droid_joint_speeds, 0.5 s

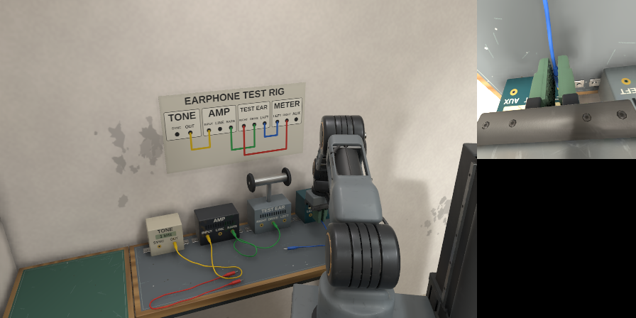R joints 86 59 74 3 42 -29, 112 -567 842, 4 -7 -100, 86 50 0, 8. Torso joints 541. Base. Camera 170 579 1526, 18 -91 -38, -98 -18 -3

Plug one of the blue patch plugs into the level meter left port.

[-0.01, 0.13, -0.16, -0.01, 0.03, 0.06, 1.00, 0.000, 0.000, 0.000, 0.000]
